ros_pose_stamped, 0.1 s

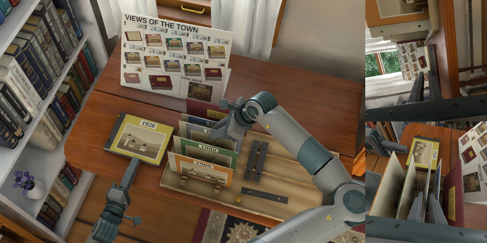R 535 -456 148, 30 40 -87, 80 -60 1, 19. L 573 -173 39, 80 -60 -6, -4 4 -100, 12. Base. Camera -27 -204 1305, 48 -12 -87, -32 -94 -4
right_pose: {position: {x: 0.5350, y: -0.4563, z: 0.1476}, orientation: {x: -0.863, y: -0.434, z: -0.231, w: 0.113}}
right_gripper: {position: 0.0189}
left_pose: {position: {x: 0.5728, y: -0.1730, z: 0.0392}, orientation: {x: -0.324, y: 0.653, z: -0.611, w: 0.309}}
left_gripper: {position: 0.0123}
base: {forward: 0.0000, left: 0.0000, turn_left: 0.000}

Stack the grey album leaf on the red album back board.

right_pose: {position: {x: 0.5342, y: -0.4568, z: 0.1470}, orientation: {x: -0.863, y: -0.434, z: -0.231, w: 0.113}}
right_gripper: {position: 0.0000}
left_pose: {position: {x: 0.5727, y: -0.1731, z: 0.0391}, orientation: {x: -0.324, y: 0.653, z: -0.611, w: 0.309}}
base: {forward: 0.0001, left: 0.0001, turn_left: 0.000}
